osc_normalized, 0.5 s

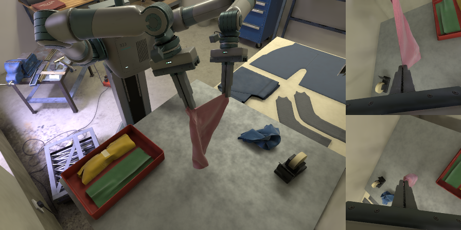R 746 -99 412, 39 10 -91, -75 -54 -38, 3. L 708 102 319, 47 -37 -80, -88 -33 -35, 2. Base. Camera 1130 -391 887, -58 35 -73, 56 83 -5

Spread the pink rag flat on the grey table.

[0.010, 0.030, -0.091, 0.115, 0.030, -0.191, 1.00, -0.009, 0.092, 0.126, 0.200, 0.023, -0.022, 0.91, 0.000, 0.000, 0.000]
